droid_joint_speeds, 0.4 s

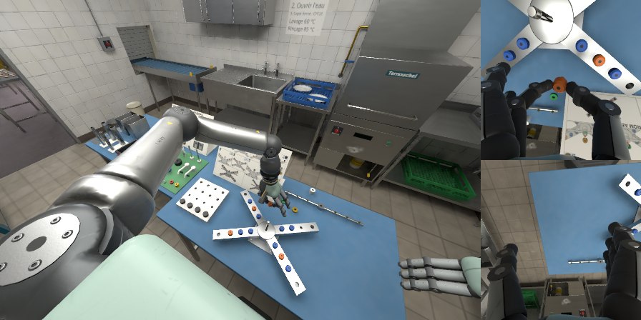R joints 139 62 -133 132 -78 17 62, 397 -323 335, 0 0 -100, 0 100 0, 126, tips 0 -75 145, 23 74 147, 0 74 147, -23 74 147. L joints 87 31 -107 94 -65 0 58, 533 124 147, 0 -13 -99, 7 99 -13, 16, tips 0 16 143, 23 -77 145, 0 -19 148, -23 -77 145. Torso joints 914. Base. Head 30 43. Camera 127 41 785, 63 37 -69, 50 -86 0

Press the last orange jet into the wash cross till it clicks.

[0.00, 0.00, 0.00, 0.00, 0.00, 0.00, 0.00, 0.00, 0.000, 0.000, 0.000, 0.000, 0.000, 0.000, 0.000, 0.000, 0.000, 0.000, 0.000, 0.000, -0.04, 0.60, -0.10, 0.22, 0.05, -0.10, -0.40, 0.99, 0.000, 0.000, 0.000, 0.000, 0.000, 0.000, 0.000, 0.000, 0.000, 0.000, 0.000, 0.000, 0.000, 0.000, 0.000, 0.000, 0.00, 0.00]
